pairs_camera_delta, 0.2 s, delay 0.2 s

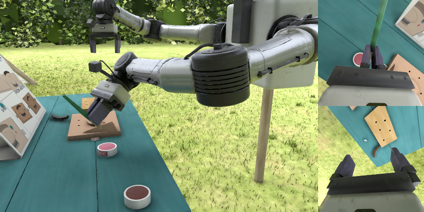R -225 -234 1101, -1 99 16, -99 -4 15, 94. L -173 30 697, -54 78 -30, -69 -20 70, 8. Base. Camera 330, -1 -96 -29

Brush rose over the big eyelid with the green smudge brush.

R: position x=+0 y=+0 z=+0 | L: position x=+3 y=+4 z=-2 rotation rx=-0.1 ry=+0.0 rz=-0.2 grip=-8
